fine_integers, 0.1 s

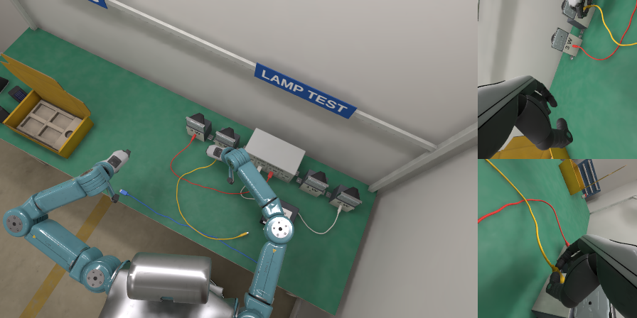R 709 50 64, 35 -5 -94, 12 99 -1, 1, tips 18 36 106, 19 58 107, 7 45 63. L 506 375 191, 12 42 -90, -96 27 0, 15, tips 17 -26 106, 17 -68 107, 6 -43 74. Base. Camera 251 -105 1289, 36 5 -93, 31 -95 6
70860,5027,6353,1682,27798,-405,64,1795,3574,10627,1885,5807,10745,657,4468,6296,50590,37489,19051,-16673,22012,3795,1517,1741,-2570,10634,1732,-6844,10735,624,-4330,7379,0,0,0

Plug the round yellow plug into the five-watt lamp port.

71542,4875,3831,1674,27783,-393,0,1807,3886,10513,1941,5476,10559,655,4470,6287,50588,37490,19059,-16673,22010,3795,1561,1732,-2551,10634,1735,-6849,10731,625,-4331,7391,-6,-11,-3
